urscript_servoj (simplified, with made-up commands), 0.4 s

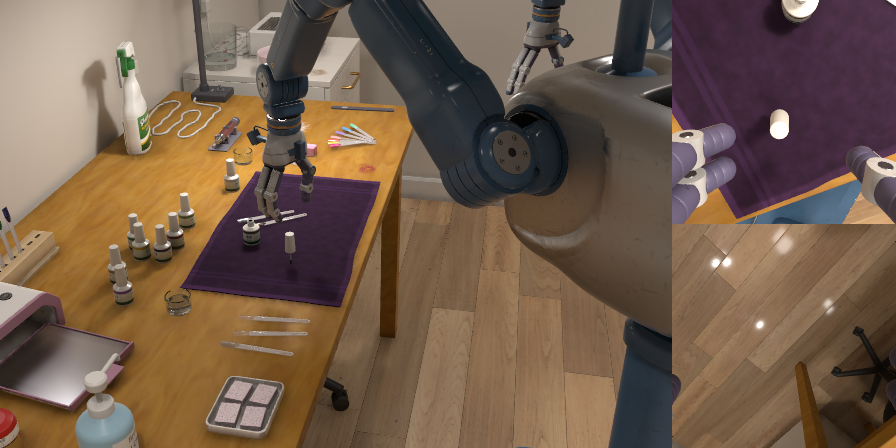R joints 132 24 64 -17 -65 -102, 625 -422 192, 0 1 -100, -2 100 1, 126, tips 0 -75 146, 12 74 147, -12 74 147. L joints 143 13 103 -15 -39 113, 534 286 128, 1 -1 -100, 32 -95 1, 70, tips 0 48 146, 12 -38 147, -12 -38 147. Torso joints 651. Camera -604 894 801, 74 -46 -49, -54 -84 -1
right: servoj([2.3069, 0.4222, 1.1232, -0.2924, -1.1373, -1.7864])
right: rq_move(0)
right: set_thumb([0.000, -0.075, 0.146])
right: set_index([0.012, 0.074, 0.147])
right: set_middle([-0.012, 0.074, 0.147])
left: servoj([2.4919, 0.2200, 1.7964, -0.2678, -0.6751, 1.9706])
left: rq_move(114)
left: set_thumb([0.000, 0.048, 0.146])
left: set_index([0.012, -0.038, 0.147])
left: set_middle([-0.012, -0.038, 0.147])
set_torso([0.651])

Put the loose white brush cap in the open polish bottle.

right: servoj([2.3071, 0.4220, 1.1237, -0.2928, -1.1364, -1.7859])
left: servoj([2.4719, 0.2193, 1.7968, -0.2733, -0.6576, 1.9920])
left: rq_move(166)
left: set_thumb([0.000, 0.032, 0.145])
left: set_index([0.012, -0.026, 0.146])
left: set_middle([-0.012, -0.026, 0.146])
